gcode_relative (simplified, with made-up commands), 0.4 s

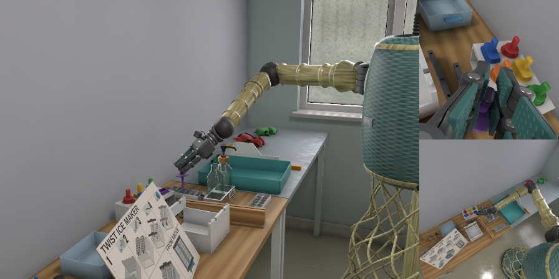R 833 -244 1007, 77 28 -57, 34 -94 1, 11. Camera 908 1300 1545, -12 -96 -27, -99 12 -1

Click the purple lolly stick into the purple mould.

G91 G1 X35.8 Y-19.7 Z-5.9 A0.3 B0.3 C13.7 S0.2
